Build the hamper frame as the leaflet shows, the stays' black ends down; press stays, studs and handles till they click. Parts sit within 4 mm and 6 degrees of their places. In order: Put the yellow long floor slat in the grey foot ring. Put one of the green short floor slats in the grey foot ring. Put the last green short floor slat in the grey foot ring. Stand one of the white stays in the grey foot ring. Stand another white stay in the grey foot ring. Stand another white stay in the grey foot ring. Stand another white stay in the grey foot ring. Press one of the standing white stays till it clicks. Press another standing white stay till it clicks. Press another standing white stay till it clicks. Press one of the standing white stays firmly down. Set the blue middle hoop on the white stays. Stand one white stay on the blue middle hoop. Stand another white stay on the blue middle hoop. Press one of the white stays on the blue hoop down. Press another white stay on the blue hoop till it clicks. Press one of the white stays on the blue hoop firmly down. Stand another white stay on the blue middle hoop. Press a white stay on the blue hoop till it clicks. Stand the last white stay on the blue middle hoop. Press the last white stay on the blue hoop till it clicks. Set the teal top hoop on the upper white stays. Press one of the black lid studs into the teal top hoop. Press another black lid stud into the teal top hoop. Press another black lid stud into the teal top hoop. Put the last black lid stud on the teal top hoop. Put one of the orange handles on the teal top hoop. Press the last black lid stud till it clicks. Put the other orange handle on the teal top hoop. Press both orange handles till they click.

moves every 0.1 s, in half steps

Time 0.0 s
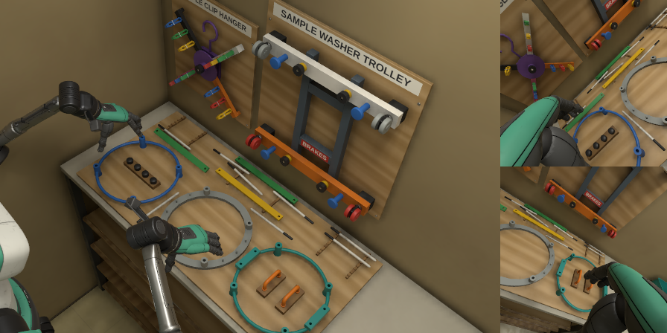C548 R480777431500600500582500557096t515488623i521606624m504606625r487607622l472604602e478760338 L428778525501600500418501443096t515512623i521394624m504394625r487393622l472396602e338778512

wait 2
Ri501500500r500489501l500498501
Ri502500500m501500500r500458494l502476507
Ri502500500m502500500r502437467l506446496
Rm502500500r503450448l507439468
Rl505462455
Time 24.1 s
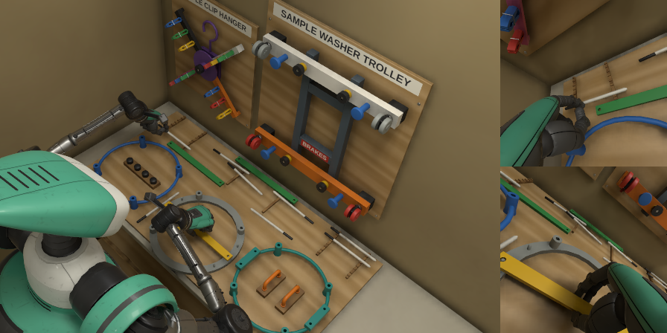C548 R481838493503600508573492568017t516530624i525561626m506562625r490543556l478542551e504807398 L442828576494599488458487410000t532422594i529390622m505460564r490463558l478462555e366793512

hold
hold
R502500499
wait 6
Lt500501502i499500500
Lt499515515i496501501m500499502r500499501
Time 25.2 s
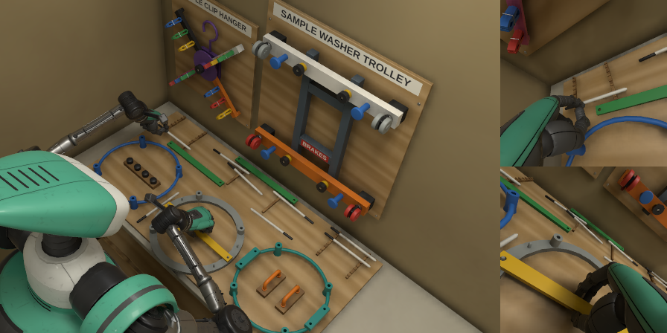C548 R481839493503600508573492568017t516530624i525561626m506562625r490543556l478542551e504807398 L442828576494599488458487410000t532422594i529390622m505460564r490463558l478462555e366793512

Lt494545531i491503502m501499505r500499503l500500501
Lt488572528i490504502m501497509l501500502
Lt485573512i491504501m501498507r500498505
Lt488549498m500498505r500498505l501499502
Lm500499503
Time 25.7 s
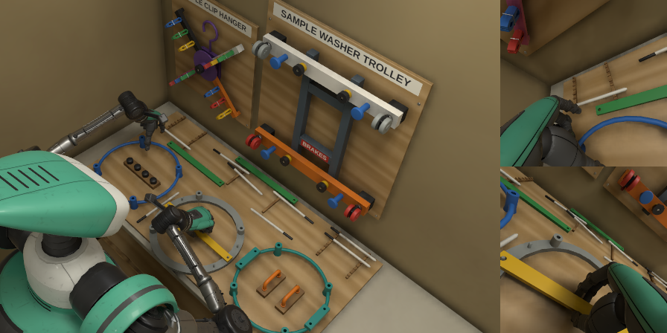C548 R481839493503600508573492568017t516530624i525561626m506562625r490543556l478542551e504807398 L442828576494599488458487410063t518504625i516394624m506457573r490460564l479462557e366793512

Lt497508498
Ll500500501
Rt503517495i497490497m499494498 Lt500492502i500508502l500499502
Rt501507498i499496499m500498499 Lt500486502i500514502
Rt500499500i501500500m500501500 Lt500485500i500517496
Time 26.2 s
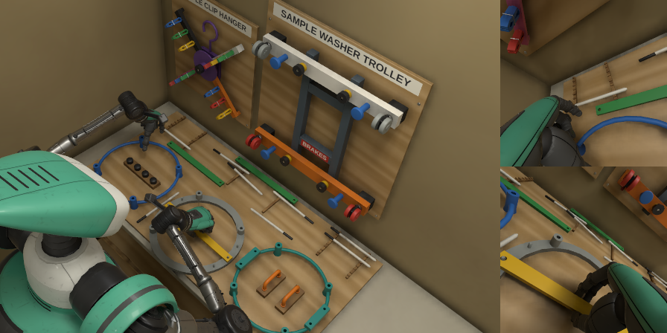C548 R481839493503600508573492568017t516530624i524562626m506563625r490543556l478542551e504807398 L442828576494599488458487410060t515504625i515402625m506457575r490460566l479461559e366793512

Rt500499500i501501500 Lt500490496i500513492
Rt500498500i500502500m500502500 Lt500491491i500511485
Rt500498500i500502500m500502500 Lt501489484i501511487
Rt500497500i500503500m500503500 Lt500491486i501510491
Rt500498500i500503500m500501500r500499501l500499501 Lt500490491i501509497
